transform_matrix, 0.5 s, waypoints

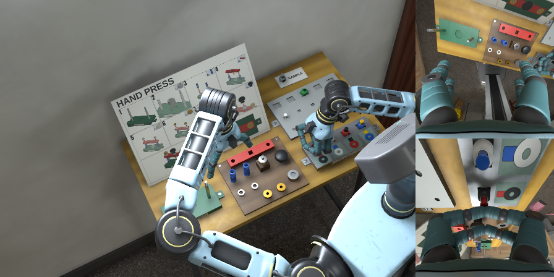R 417 -143 31, 9 34 -93, -97 24 -1, 0, tips 18 -4 105, 19 6 105, -19 6 108, -19 -5 108. L 464 121 244, 0 0 -100, 0 -100 0, 112, tips 19 66 131, 19 -66 131, -19 -66 131, -19 66 131. Base. Camera -139 514 1458, 47 -27 -84, -64 -77 -11
right matrix: -0.225 -0.970 0.094 0.417 -0.907 0.244 0.344 -0.143 -0.357 -0.008 -0.934 0.031; gripper: 0.000; thumb: 0.018 -0.004 0.105; index: 0.019 0.006 0.105; middle: -0.019 0.006 0.108; ring: -0.019 -0.005 0.108
left matrix: 1.000 0.001 -0.001 0.464 0.001 -1.000 -0.001 0.121 -0.001 0.001 -1.000 0.244; gripper: 0.112; thumb: 0.019 0.066 0.131; index: 0.019 -0.066 0.131; middle: -0.019 -0.066 0.131; ring: -0.019 0.066 0.131
base: 0.000 0.000 0.000

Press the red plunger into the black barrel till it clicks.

right matrix: -0.221 -0.971 0.088 0.417 -0.903 0.238 0.358 -0.145 -0.369 0.000 -0.929 0.050; thumb: 0.019 -0.002 0.106; index: 0.019 -0.001 0.104; middle: -0.019 -0.001 0.103; ring: -0.019 0.001 0.103
left matrix: 1.000 0.001 -0.001 0.466 0.001 -1.000 0.001 0.120 -0.001 -0.001 -1.000 0.244
